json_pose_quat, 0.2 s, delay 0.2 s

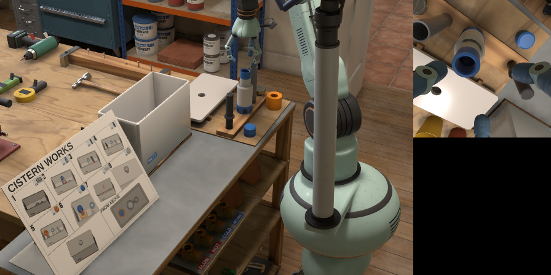R 396 -329 244, -1 0 -100, -10 100 1, 70, tips 0 -46 147, 36 21 147, -36 21 147. Base. Camera -378 1398 1162, 39 -74 -55, -88 -47 -1
{"arm": {"position": [0.396, -0.329, 0.244], "rotation": [0.005, 0.048, -0.999, -0.002], "gripper": 0.070, "thumb": [0.000, -0.046, 0.147], "index": [0.036, 0.021, 0.147], "middle": [-0.036, 0.021, 0.147]}, "base": [0.000, 0.000, 0.000]}

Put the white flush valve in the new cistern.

{"arm": {"position": [0.395, -0.340, 0.237], "rotation": [0.002, 0.052, -0.999, 0.000], "gripper": 0.056, "thumb": [0.000, -0.040, 0.147], "index": [0.035, 0.020, 0.147], "middle": [-0.035, 0.020, 0.147]}}
